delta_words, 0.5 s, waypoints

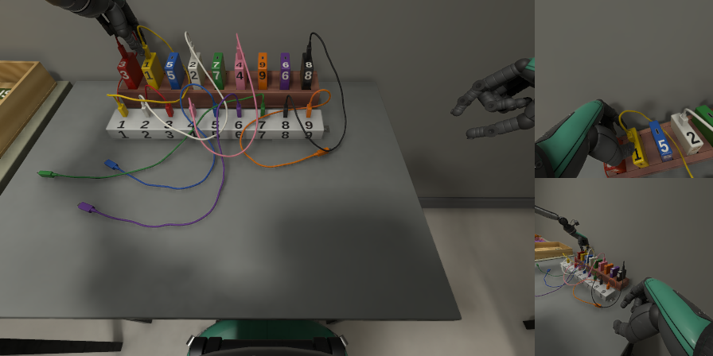R 300 269 282, -57 82 2, -34 -26 90, 13, tips 15 27 125, 15 67 126, 6 44 74, -10 40 66, -22 39 59. L -288 317 574, 26 96 5, 15 1 -99, 13, tips 15 -27 125, 15 -67 125, 7 -43 70, -10 -41 63, -21 -39 59. Base. Head 0 48. Camera 459, 0 83 55, 100 0 0

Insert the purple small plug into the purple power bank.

R down 1 cw 1t500500500i500500500m500500500r500500499l500500499 L left 20 up 81 near 45 tipaway 0 close 1t500500500i500500500m499500503r500501503l501500501 B500500500 E499499
